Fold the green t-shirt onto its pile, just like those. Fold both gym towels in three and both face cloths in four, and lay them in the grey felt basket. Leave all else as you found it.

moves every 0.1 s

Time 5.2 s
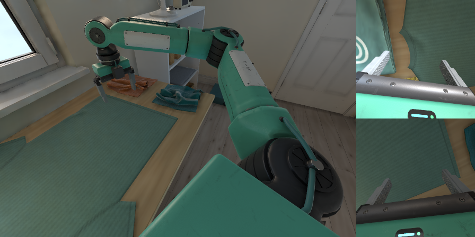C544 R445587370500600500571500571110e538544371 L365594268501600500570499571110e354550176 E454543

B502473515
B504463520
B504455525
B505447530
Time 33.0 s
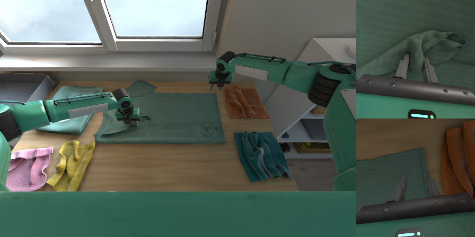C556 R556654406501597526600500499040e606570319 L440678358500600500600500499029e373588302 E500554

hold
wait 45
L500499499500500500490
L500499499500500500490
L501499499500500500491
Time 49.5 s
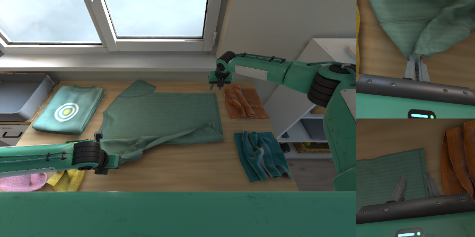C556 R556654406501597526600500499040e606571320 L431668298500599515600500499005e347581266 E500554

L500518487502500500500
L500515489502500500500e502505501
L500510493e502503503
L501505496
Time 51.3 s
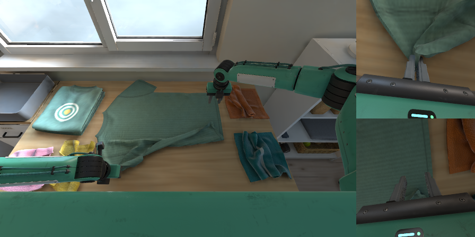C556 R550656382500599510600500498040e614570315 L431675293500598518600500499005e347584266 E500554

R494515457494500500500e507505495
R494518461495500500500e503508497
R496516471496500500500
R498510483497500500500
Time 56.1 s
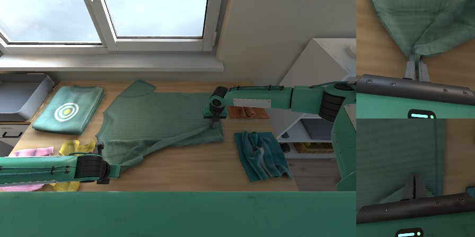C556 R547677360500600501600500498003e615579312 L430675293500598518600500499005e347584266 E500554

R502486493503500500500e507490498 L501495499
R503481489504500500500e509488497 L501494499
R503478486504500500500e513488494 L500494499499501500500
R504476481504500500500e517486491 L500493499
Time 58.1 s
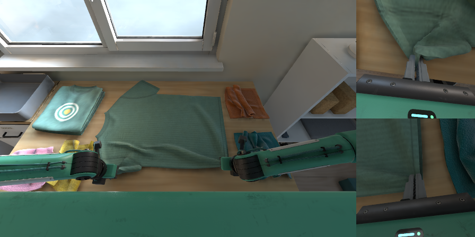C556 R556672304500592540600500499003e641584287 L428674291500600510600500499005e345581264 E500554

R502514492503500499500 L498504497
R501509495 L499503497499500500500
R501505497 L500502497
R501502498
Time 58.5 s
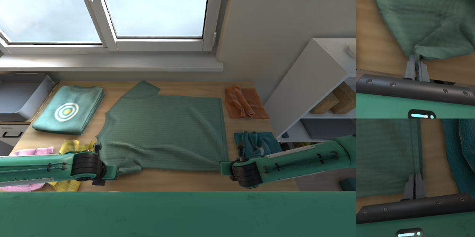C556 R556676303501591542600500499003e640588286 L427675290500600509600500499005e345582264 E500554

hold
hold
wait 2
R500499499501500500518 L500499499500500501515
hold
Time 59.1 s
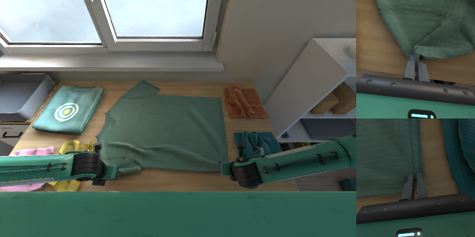C556 R556676302501591542600500499017e640588286 L427675290500600509600500499009e346582264 E500554

R500500499
hold
R500499499500500500519 L500499499500500500520
R500499498 L500499498
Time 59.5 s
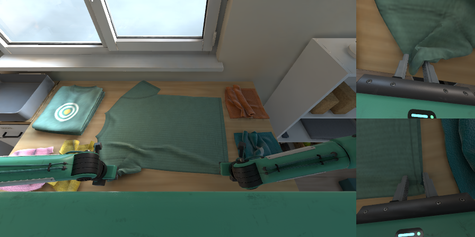C556 R556676302501591542600500499039e640588286 L427675290500600509600501499040e346582264 E500554

R500499496500500500511 L500499496500500500511
R501498494 L500498494
R501496493 L501496493
R500493495497500500500 L501493495499500500500
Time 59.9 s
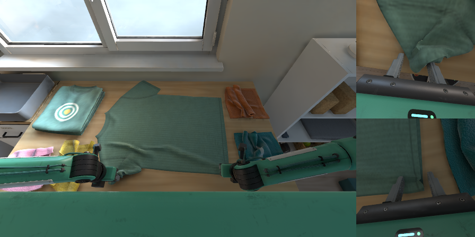C556 R556675300501591542600500499050e640588285 L427674288500600509600501499051e345582263 E500554

R500490499494500500500 L502489499497501500500
R500485502490500501500e502480506 L505483504494501500500
R500481502487500501500e503474508 L507479507491500500500
R500480502485500500500 L507479510490500500500
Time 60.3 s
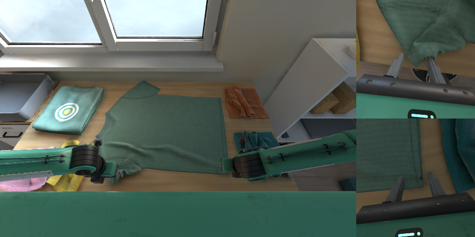C556 R556670301500595531600500499050e642581287 L429669289500600502600500498051e346580266 E500554

R500481503485500500500 L507480511489500500500
R499481506486500500500 L509481514489500500500
R498483506486500500500 L509484516490500500500
R498488505489500500500 L507489513493500500500
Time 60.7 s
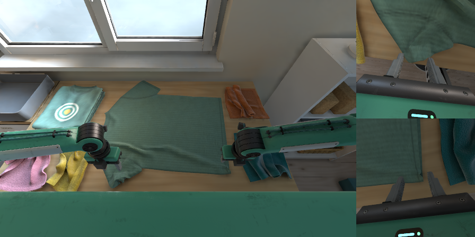C556 R556661303500600507600500499050e641572290 L433660296500599484600500498051e349579275 E500554

R498493503493500500500 L504493509495500501500
R499496500 L502496503
R500498499499500500500 L501498500500500500500
hold
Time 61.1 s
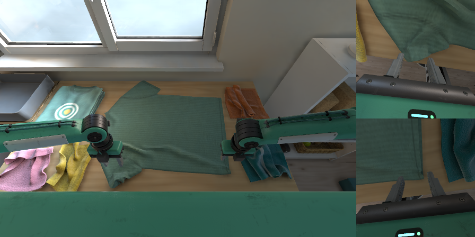C556 R555659304500600501600500499050e641570291 L434658298499598479600501498051e351579278 E500554

R500500499
L500500500
hold
hold
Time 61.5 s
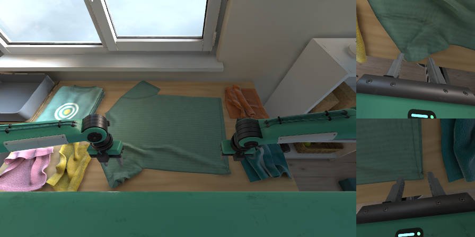C556 R555659304500600500600500499050e641570291 L434658298499598479600500498051e351579278 E500554

L500500499
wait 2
R500500498501500500496 L500500498500500500496
R500502494503501500500 L498501492502500500500
R499505488506501500494 L496504485504500500490
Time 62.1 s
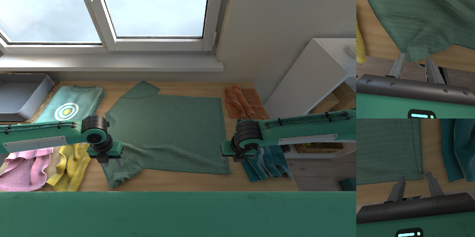C556 R555660303500600502600500498046e641571291 L433659297499598480600500498047e350579277 E500554

R498509482511502500500 L494510476506500500500
R498514479514503500496e499520495 L492515470508500500496e490499478
R499518482516503500500e497525495 L493519472509499499500
R498519489516503501500e496528494 L495521479509499499500
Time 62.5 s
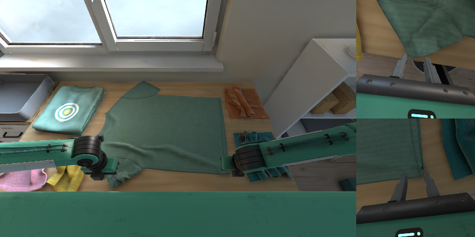C556 R554666296501598522600501494036e641580289 L430665286500600491600500499037e346579268 E500554

R498520496512502501500e495525495 L497524488508500500500
R500521501508501500500e495518498 L499525495506500500500
R500518504504501500500 L500520498
R500513504 L500514499
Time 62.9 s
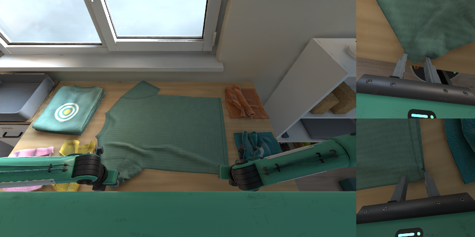C556 R554675296501594534600502492036e638588287 L429676283500600500600500499037e346583265 E500554

R501506502 L501507499
L501502499
hold
hold
R500499500
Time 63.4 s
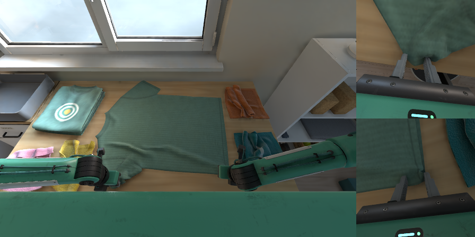C556 R554677296501594534600502492036e638589287 L429678283500600500600500499037e347584266 E500554

hold
hold
L500498499
hold
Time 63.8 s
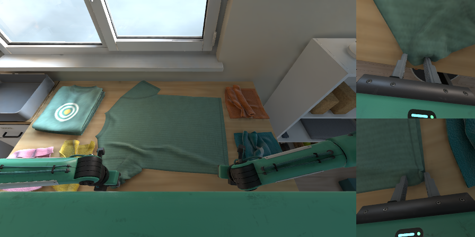C556 R554677296501594534600502492036e638589287 L429678283500600500600500499037e347584265 E500554

hold
hold
R500501499 L500501500
R500504500 L501505500
R500505501 L501506500
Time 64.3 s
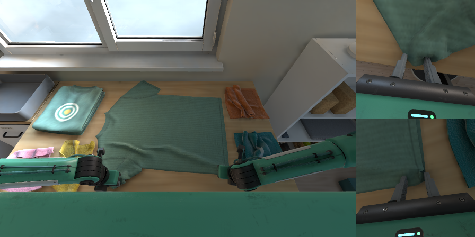C556 R554678297501594534600502492036e638589288 L430679283500600500600500499037e347585266 E500554

R500504501 L500505499
R500504501 L500504499
hold
R500502500 L500502499
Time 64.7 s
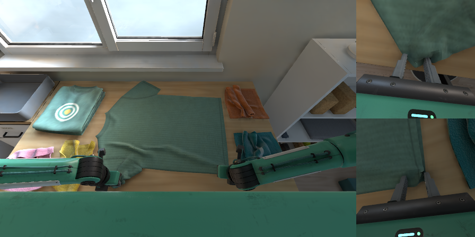C555 R554679297501594534600502492037e638590288 L430680283501600500600499499036e347585266 E500554

hold
hold
hold
R500502500500500501490 L500501499500500501490
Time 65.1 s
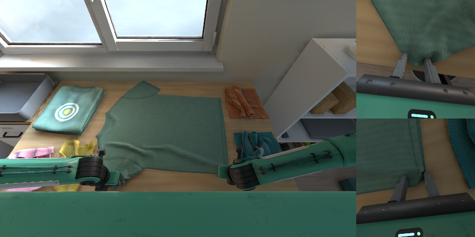C556 R554678297501594534600502492035e638590288 L430679283501600500600499499033e347585266 E500554

R499501500500500501490 L500501499500500501490
R498501500500500501496 L499502499500500501497
R497502500
R497502500500500501492 L499502499499500500492
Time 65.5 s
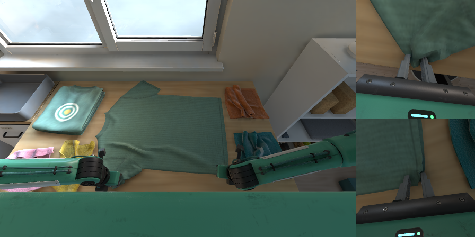C556 R553678297501594534600502492016e637590288 L430679283500600501600500498016e347585266 E500554

hold
R498501499500500500495 L498502500500500501494
R497502499
R497502500500500500494 L499502499500500501495
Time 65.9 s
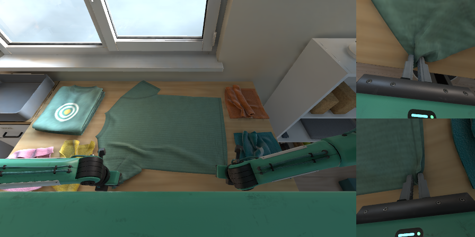C556 R552678297501594534600502492011e637591289 L430679283501600500600499498011e347585266 E500554

R497502500500500500494 L499502499500500501495
R498502499
R499502499
hold
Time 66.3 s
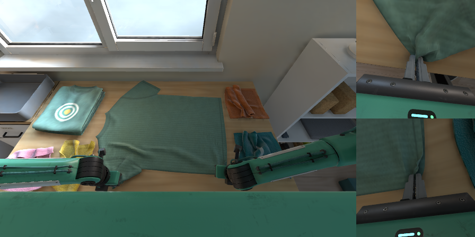C556 R551678297501594534600502492003e636591289 L430679283500600500600500498005e347585266 E500554

L499501499500499500490
hold
L499502499
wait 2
R500501499 L499500500499500501500
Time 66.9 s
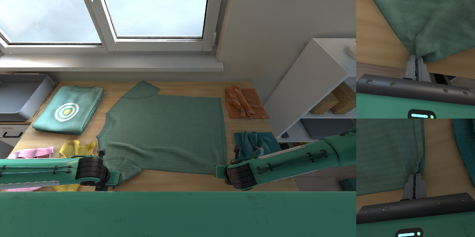C556 R551678297501594534600502492003e636591289 L430679283501600500600499499004e347585266 E500554

R500500500499500501500 L499497500
R500498501497500501500 L499493501499501501500
R500495501496500500500 L500489503498501500500
R501493502495500500500 L501484505497500500500
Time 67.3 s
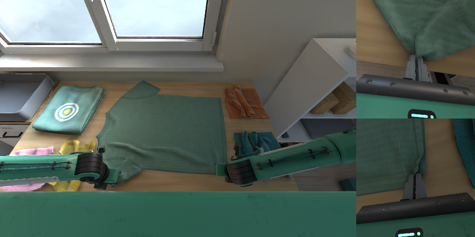C556 R551677298500595530600502492003e637590289 L430676284500600498600500498004e347584266 E500554

R501491502494500501500 L501480507496500500500
R501489504492499501500 L501476510496501500500
R501488505491499500500 L500473513495501501500
R501487507490500500500 L501470517494501501500
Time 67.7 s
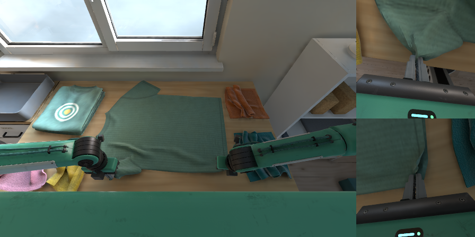C556 R552672300499598518600502492003e638584291 L430664290499600490600500498004e347580268 E500554

R501486509489500501500e500479508 L501469521494501501500
R502486510488500501500 L501470524493501501500
R502487511488500500500 L501472526493501500500e507488520
R502488512488500500500 L502475529494500500500e508490521
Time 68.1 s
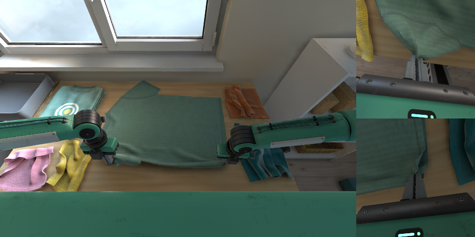C556 R552666305498600500600502492003e638575294 L430651301499598480600500496004e348575275 E500554

R502489513488500501500 L502478531494500501500
R501491513488500501500 L502481532493501501500
R502493513488500501500 L502484533493501501500
R502495514488500501500 L502489534494501500500
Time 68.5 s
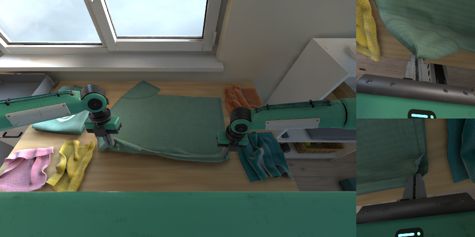C556 R553663311496598481600502491003e637571296 L432644316498595470600501496004e354573285 E500554

R502496515488500500500 L501493534494501500500
R502498515488500500500 L501497535494501501500
R502499514488500501500 L502501535494501501500
R502502514488500501500 L502505534494501501500e523503527
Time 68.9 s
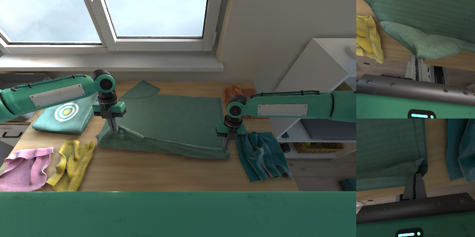C556 R554662317495594465600501491003e633571300 L432643330497592461600501494004e362575295 E500554

R502504514488500501500 L502509533494501501500e524503526
R502505513489499501500 L502513533494501500500
R501507513489499500500 L502516532494501500500
R501508512488500500500 L501520529494501501500
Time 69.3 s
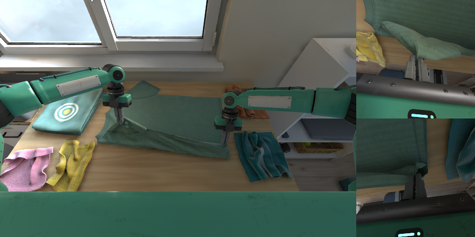C556 R555665325495584446600501492003e626575305 L433650347496587451600500493004e373578306 E500554

R501510511488500501500 L501524527494501501500
R501511510489500501500e478513513 L502527524494501501500
R501511509489500500500 L502528522495500501500
R501511508490500500500 L501527518495501500500
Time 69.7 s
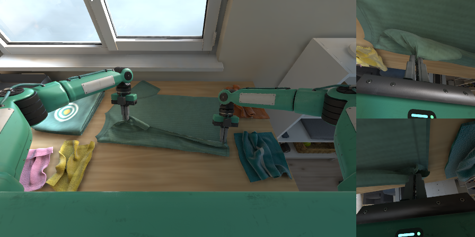C556 R555670329493573432600501491003e617581310 L434662358495582442600500492004e388585314 E500554

R501511506491500501500 L500525514495501500500
R501510504492500501500 L500522511496501501500
R501508503494500500500 L501519508497501501500
R500506501495500500500 L501516505498500500500
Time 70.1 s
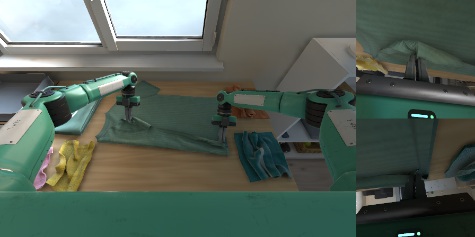C556 R556675331493565424600501491003e610587313 L434672363494577437600500491004e401591318 E500554

R500504500496500500500 L500512503498500500500
R500503500 L500507502
R500502500499499500500 L500504500
hold
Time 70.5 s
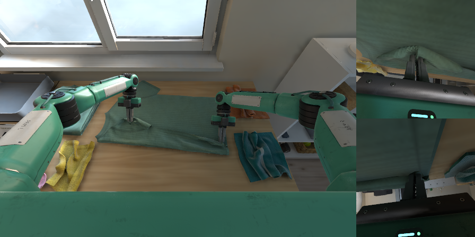C556 R556676332493562422600501492003e607590313 L434675364494577436600500491004e407594320 E500554

L499500499
hold
hold
hold
L500497498
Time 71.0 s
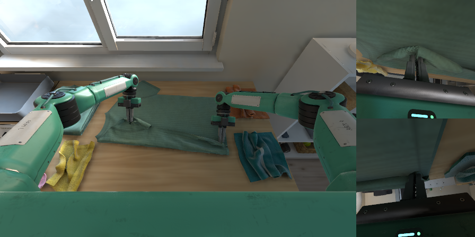C556 R556676332493562422600501492003e607590314 L434675364494577436600500491004e407594320 E500554

L500494496
L500489494e493493500
L500484492501500500500e487489499
L499479489
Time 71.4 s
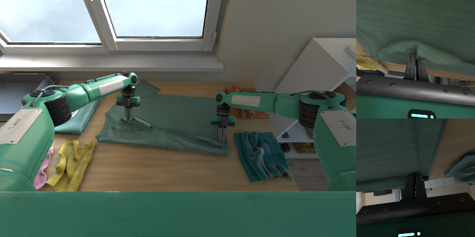C556 R556676332493562422600501492003e607590313 L434671362494577437600500491004e402591319 E500554

L499476486501500500500
L499474484501500500500
L499474482501500500500
L499476480502500500500
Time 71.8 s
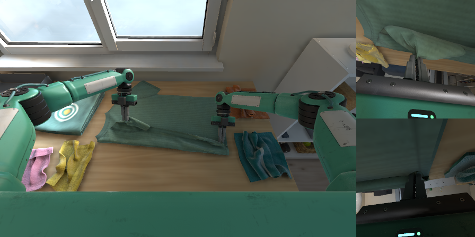C556 R556676332493562422600501492003e607590314 L434659354494579439600501491004e390585315 E500554

L499477479502500500500
L499477478503500499500
L499478476504500499500e477486488
L499480474504500500500e478487487
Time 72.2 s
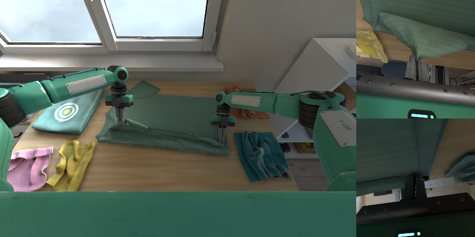C556 R556676332493562422600501492003e607590314 L433651346495582443600500491004e378580309 E500554

L499481474504500500500
L499483473504500499500
L498486472504500500500
L498489473504500500500
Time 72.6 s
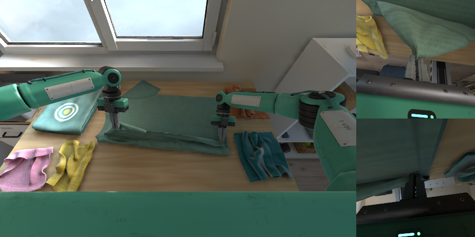C556 R556676332493562422600501492003e607590314 L432643333495586449600501491004e368576301 E500554

L499490474503500499500
L499492477502500500500
L499494482502500500500
L499497488
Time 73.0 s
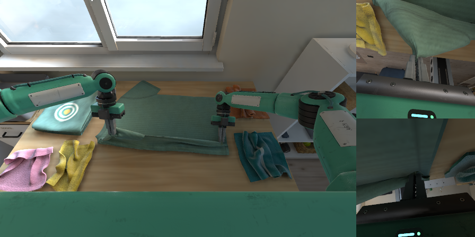C556 R556676332493562422600501492003e607590314 L432640325495588452600501492004e362574295 E500554

L500498492501500500500
hold
L500499498
hold
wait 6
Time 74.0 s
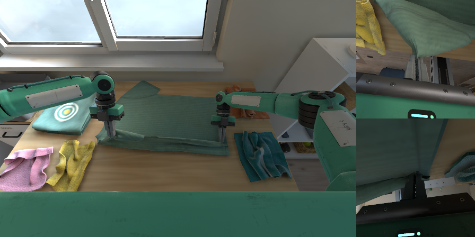C556 R556676332493562422600501492003e607590314 L432640323496588453600500492004e361574294 E500554

L501501501499500500500
L501503504498500500500
L501507509496500500500
L501511513494500501500
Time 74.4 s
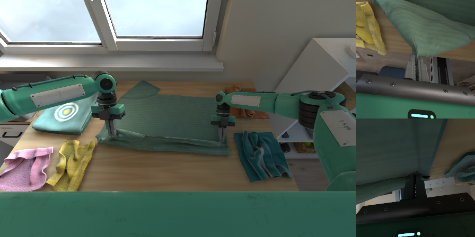C556 R556676332493562422600501492003e607590314 L432641324496587451600500492004e363575296 E500554

L501515517492501501500
L502518520491501500500e524509522
L502520520491500501500
L502520520491500501500
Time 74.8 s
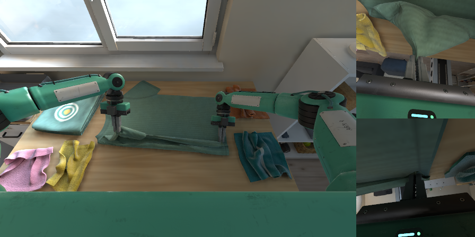C556 R556676332493562422600501492003e607590314 L432650334495578438600500492004e372580304 E500554

L502520519491500501500
L502521519491500501500e533511521
L502522518491500501500e537507523
L502522518491500501500e540510521
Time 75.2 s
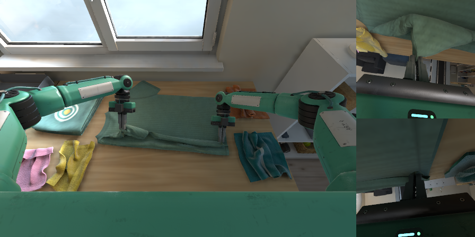C556 R556676332493562422600501492003e607590314 L433660343494568427600500492004e386585313 E500554

L502522516492501501500e543511520
L501523514493501501500e545514518
L501521511494500501500e542518512
L501518507495500500500e538519507
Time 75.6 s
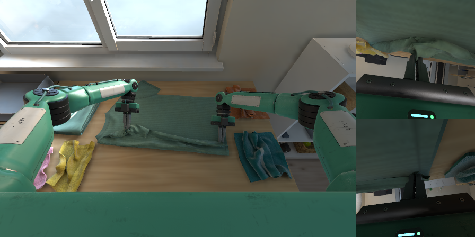C556 R556676332493562422600501492003e607590313 L434670349494559419600500492004e404591320 E500554

L500512503497501500500
L500507500
L500503499500500500500
hold
